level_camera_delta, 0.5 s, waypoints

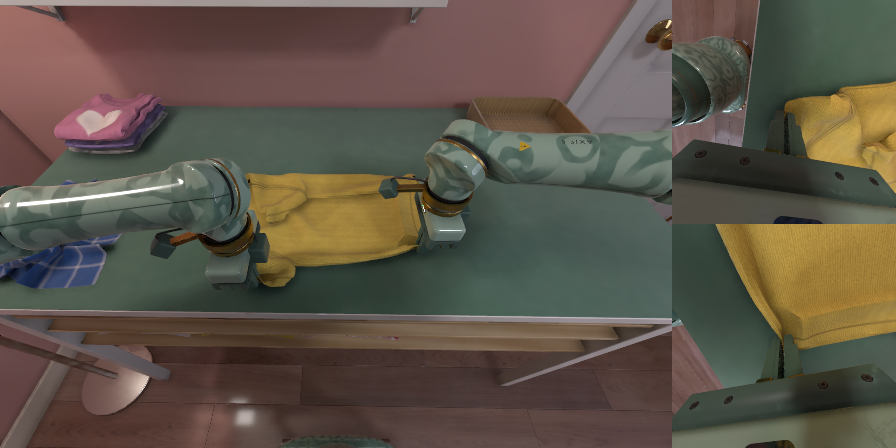R 164 437 294, 0 100 1, -1 -1 100, 4. L -146 436 225, 0 100 1, -1 -1 100, 3. Base. Head 0 52. Camera 456, 0 78 62, 100 0 0

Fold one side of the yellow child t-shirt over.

R501496498500500500502 L511493480500500500502 B500500500
